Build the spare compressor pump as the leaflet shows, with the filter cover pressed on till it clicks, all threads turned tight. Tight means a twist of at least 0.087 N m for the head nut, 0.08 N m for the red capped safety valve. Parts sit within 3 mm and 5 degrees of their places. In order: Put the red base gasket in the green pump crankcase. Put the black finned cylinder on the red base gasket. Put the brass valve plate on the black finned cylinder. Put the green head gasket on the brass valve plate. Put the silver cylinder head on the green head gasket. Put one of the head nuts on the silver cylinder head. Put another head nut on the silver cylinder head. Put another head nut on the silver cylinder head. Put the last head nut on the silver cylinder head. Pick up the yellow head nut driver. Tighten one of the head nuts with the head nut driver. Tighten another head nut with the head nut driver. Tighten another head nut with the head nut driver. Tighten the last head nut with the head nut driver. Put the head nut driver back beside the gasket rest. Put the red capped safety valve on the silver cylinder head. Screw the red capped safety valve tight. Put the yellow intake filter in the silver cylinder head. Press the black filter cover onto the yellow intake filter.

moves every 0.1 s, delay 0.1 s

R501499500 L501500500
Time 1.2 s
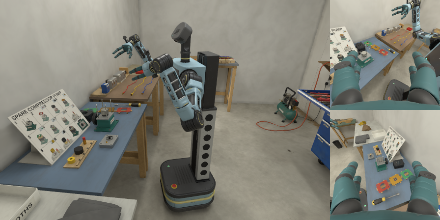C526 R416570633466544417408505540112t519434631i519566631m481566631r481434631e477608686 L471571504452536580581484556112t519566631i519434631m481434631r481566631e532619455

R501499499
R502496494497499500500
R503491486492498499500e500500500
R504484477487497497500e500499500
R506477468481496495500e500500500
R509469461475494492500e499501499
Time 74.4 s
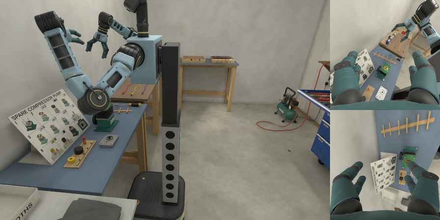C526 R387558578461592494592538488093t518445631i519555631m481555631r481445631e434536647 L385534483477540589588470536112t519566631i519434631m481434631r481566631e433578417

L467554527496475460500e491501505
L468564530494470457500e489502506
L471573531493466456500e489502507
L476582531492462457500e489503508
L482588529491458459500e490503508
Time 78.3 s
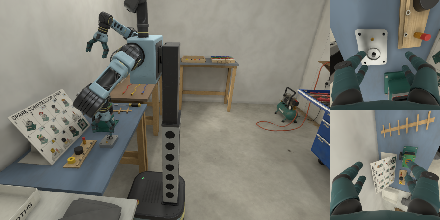C526 R387558578461592494592538488093t518445631i519555631m481555631r481445631e434536647 L410657496490599505401490512079t519549632i519453633m481453633r481547633e428581421

L509509496496500493500
L505508499i500495499
L503507499
L501505500
L501504500
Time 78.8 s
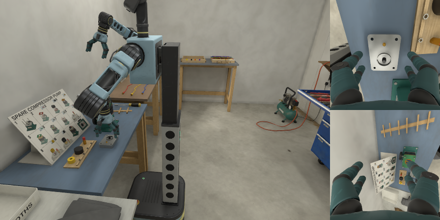C526 R387558578461592494592538488093t518445631i519555631m481555631r481445631e434536647 L415661494500600500401500512095t519556631i519445631m481444631r481556631e427583423

hold
L501501500
L501501500
hold
hold
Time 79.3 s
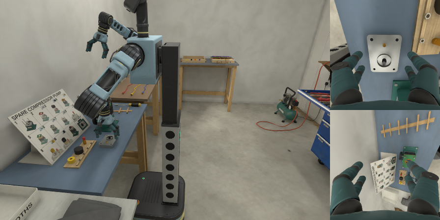C526 R387558578461592494592538487093t518445631i519555631m481555631r481445631e434536647 L415663494500600500401500512095t519556631i519445631m481444631r481556631e427583423

hold
L501507500
L502514499
L502519499e499504504
L501519499
L501516499
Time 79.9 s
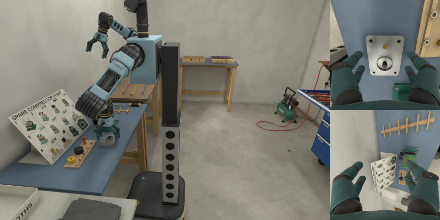C526 R387558578461592494592538488093t518445631i519555631m481555631r481445631e434536647 L415667494500600500401500512095t519556631i519445631m481444631r481556631e428585424

L501511500
L501506500
hold
hold
hold
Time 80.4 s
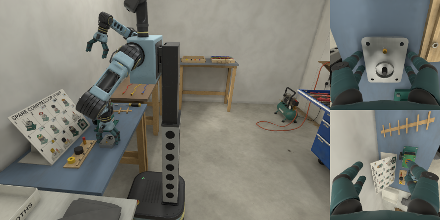C526 R387558578461592494592538487093t518445631i519555631m481555631r481445631e434536647 L415672494500600500401500512095t519556631i519445631m481444631r481556631e427586425

Lt500494500i500506500m500506500r500494500
Lt500488500i500512500m500512500r500488500
Lt500488500i500512500m500512500r500488500
Lt500497500i500504500m500505500r500495500
Lt500491500i500515500m500515500r500486500
Lt500482499i500529498m500529498r500473498
L501499500t500476498i500536495m500536495r500465495
L501496500t500477498
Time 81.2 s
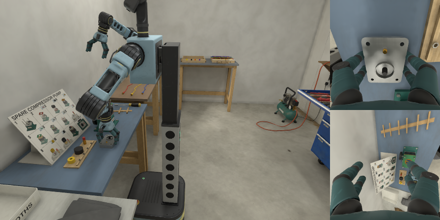C526 R387558578461592494592538487093t518445631i519555631m481555631r481445631e434536647 L415672494500600500401500512076t519546631i519454631m481454631r481546631e427586425

L501492500
L501486500
L501483500
L501485500
hold
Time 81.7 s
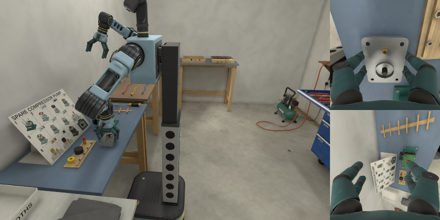C526 R387558578461592494592538488093t518445631i519555631m481555631r481445631e434536647 L415668494500600500401500512076t519545631i519454631m481454631r481546631e427585424

hold
L501498500
hold
L501496501500501499500
L499489504500507500500
L497479509500514500500
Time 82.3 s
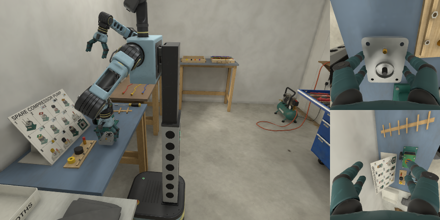C526 R387558578461592494592538488093t518445631i519555631m481555631r481445631e434536647 L415666494501600500401501513076t519545631i519454631m481454631r481546631e427584424

L496467514500523500500
L494458518500529500500
L493448522500537500500
L491441526500542500500
L490439529500546500500e465485521
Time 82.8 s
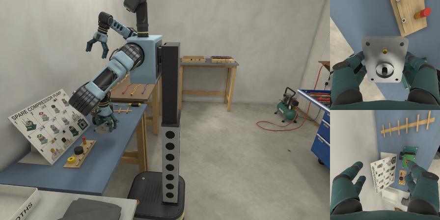C526 R387558578461592494592538487093t518445631i519555631m481555631r481445631e434536647 L412649501500600500415500553076t519545631i519454631m481454631r481545631e421581426

L489441532500548500500
L488449534500550500500
L487457537500550500500
L487467539501550500500
L486475540501549500500
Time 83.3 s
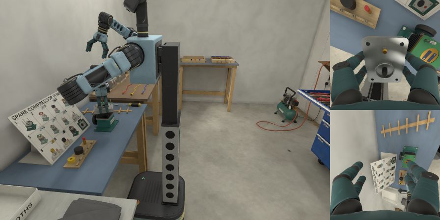C526 R387558578461592494592538487093t518445631i519555631m481555631r481445631e434536647 L406626516500600499475501597076t519545631i519454631m481454631r481545631e406575438

L486483540501549500500
L486490539500549501500
L488494535501550501500
L490495530501550501500
L492496523501549500500
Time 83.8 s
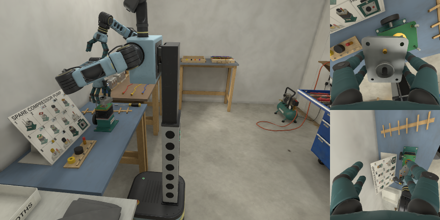C526 R387558578461592494592538487093t518445631i519555631m481555631r481445631e434536647 L400620534500600499551500586076t519545631i519454631m481454631r481545631e395570456

L494496518501549500500
L495497513501549500500
L497498508501548501500
L498498504500544501500
L500498502500539501500
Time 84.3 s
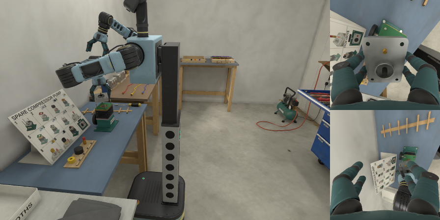C526 R387558578461592494592538487093t518445631i519555631m481555631r481445631e434536647 L397620541500600500596500527076t519545631i519454631m481454631r481545631e392566464

L501498500500531500500
L501498499501522500500
L501500499501512500500
L501502499500505500500
L501503499
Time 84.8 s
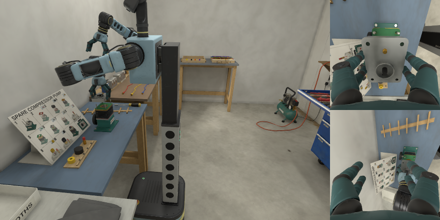C526 R387558578461592494592538487093t518445631i519555631m481555631r481445631e434536647 L397620541500600500599500489076t519545631i519454631m481454631r481545631e392564465

L501502499
L502501499
L502501499
hold
hold
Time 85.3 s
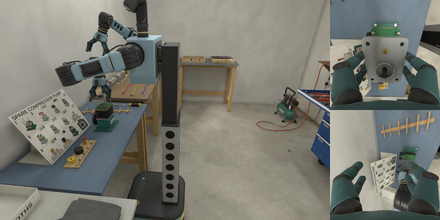C526 R387558578461592494592538487093t518445631i519555631m481555631r481445631e434536647 L397622541500600500599500488076t519545631i519454631m481454631r481545631e392565465

hold
L502500503
L503501506
L504502509
L503503509
L503503506
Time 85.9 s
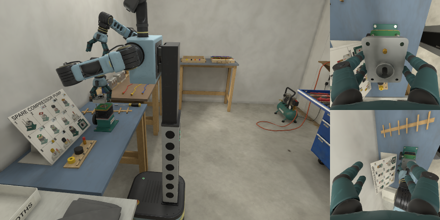C526 R387558578461592494592538487093t518445631i519555631m481555631r481445631e434536647 L397623543500600500599500488076t519545631i519454631m481454631r481545631e392565467

L502504502
L502504499
L501504498
L501504499
L501505499
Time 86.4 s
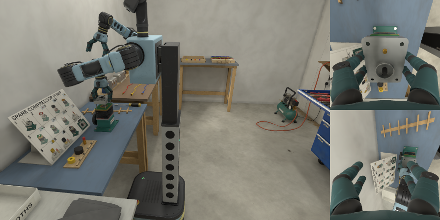C526 R387558578461592494592538487093t518445631i519555631m481555631r481445631e434536647 L398625545500600500599500488076t519545631i519454631m481454631r481545631e392567469

L501505499
L501505499
L501504499
L501504499
L501504499
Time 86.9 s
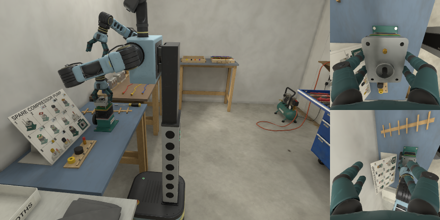C526 R387558578461592494592538487093t518445631i519555631m481555631r481445631e434536647 L398628545500600500599500488076t519545631i519454631m481454631r481545631e392568469

L501503499
hold
L501500499
hold
hold
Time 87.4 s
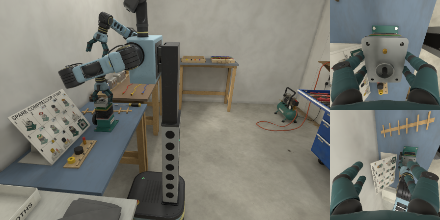C526 R387558578461592494592538487093t518445631i519555631m481555631r481445631e434536647 L398630545500600500599500488076t519545631i519454631m481454631r481545631e393568469

hold
L502504499
L502509499
L502510499
L501507499
hold
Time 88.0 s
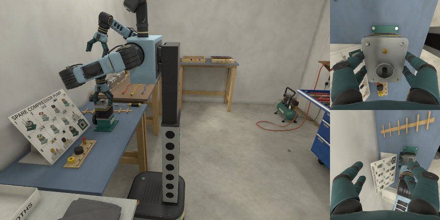C526 R387558578461592494592538487093t518445631i519555631m481555631r481445631e434536647 L398633545500600500599500488076t519545631i519454631m481454631r481545631e393570469

hold
L501500499
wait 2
L501501499t500480500i500531498m500531498r500470498
Lt500491502i500518501m500518501r500483501
Lt500505503i500501503m500501503r500501503
Lt500517501i500485501m500485501r500512502
Lt500516499i500485499r500516499
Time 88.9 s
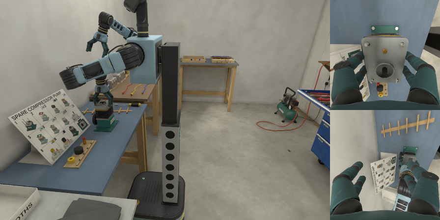C526 R387558578461592494592538487093t518445631i519555631m481555631r481445631e434536647 L398634545500600500599500488078t519547632i519453632m481453632r481547632e393570469

Lt500512498i500485498m500485498r500515498
Lt500506498i500491498m500491498r500511498
hold
hold
L500495499t500488500i500511500m500511500r500489500
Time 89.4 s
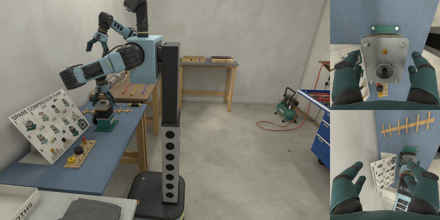C526 R387558578461592494592538487093t518445631i519555631m481555631r481445631e434536647 L398634545500600500599500488112t519565631i519435631m481435632r481565632e393570469

L500490499
L501484499501499501500t500489499i500510499m500510499r500490499
L501481497502497502500t500489500i500509499m500509499r500491499
L502480492505490504500t500488494i500510499m500510499r500490499
L501482485509482507500t500487489i500511495m500511495r500489496
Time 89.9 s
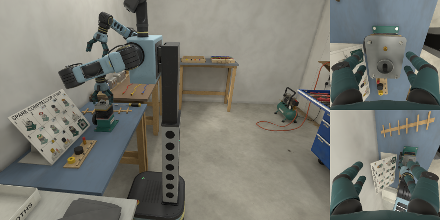C526 R387558578461592494592538487093t518445631i519555631m481555631r481445631e434536647 L398629545499600501599502490086t519550631i519448631m481447631r481553631e393568468

L501486478514474509500t500483483i500512488m500512489r500488489
L501490470516468509500t500486486i500517483m500517483r500482483
L500493456515463505500t500490490i500514485m500514485r500485485
L499494441512461499500t500492494i500511489m500511488r500489488
L498496431505463494500t500492497i500509493m500508492r500492492
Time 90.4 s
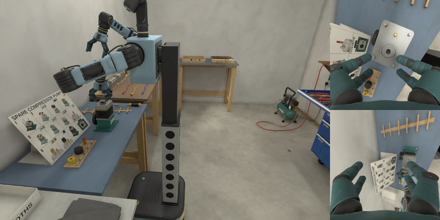C526 R387558578461592494592538487093t518445631i519555631m481555631r481445631e434536647 L397623534483597517594511531042t519527612i519469616m481469617r481531617e397568449

L497498426499466489500t500498499i500508496m500508496r500493496
L497502425494470487500t500499499i500502499m500502499r500498499
L497507426492472486500t500495498i500502498m500503498r500498498
L497515428492473487500t500497500i500504499m500505499r500495499
L497525430493474489500t500499500i500504499m500503499r500496499
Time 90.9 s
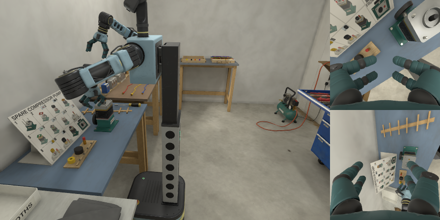C526 R387558578461592494592538488093t518445631i519555631m481555631r481445631e434536647 L396623502490599510567499574026t519520608i519477610m481477609r481523610e416563422

L498535433494476492500t500500501i500503500m500503500r500497500
L498543438495478495500t500498499i500502499m500501499r500499499
L498549443497480498500t500500501i500500501m500500501r500500501
L499553447498481499500i500501501m500501501r500499501
L499554450499482500500t500501501
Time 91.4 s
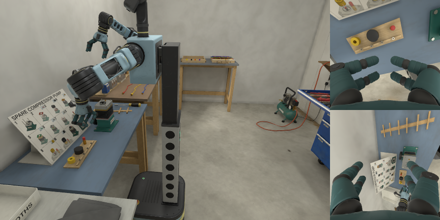C526 R387558578461592494592538488093t518445631i519555631m481555631r481445631e434536647 L395639473500600501535499594020t519517609i519481609m481481608r481519609e433559411

L499552453499483501500r500499500
L499546459500485501500
L500539466500488501500
L500530477500491501500
L500523485499494501500
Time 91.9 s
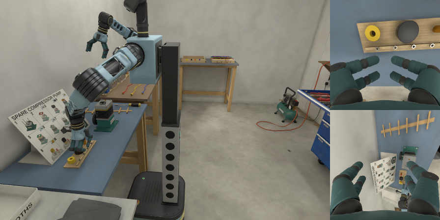C526 R387558578461592494592538488093t518445631i519555631m481555631r481445631e434536647 L394662452501600501510499599020t519518609i519482610m481482609r481518609e437560409

L501515493
L501509498
L501505500500500500500
L501503501
hold
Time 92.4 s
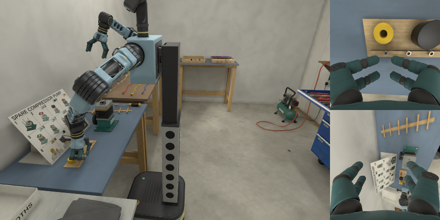C526 R387558578461592494592538488093t518445631i519555631m481555631r481445631e434536647 L394669448500600500505500600020t519518609i519482610m481482609r481518609e436563410

L501501501
hold
hold
L500500500
hold
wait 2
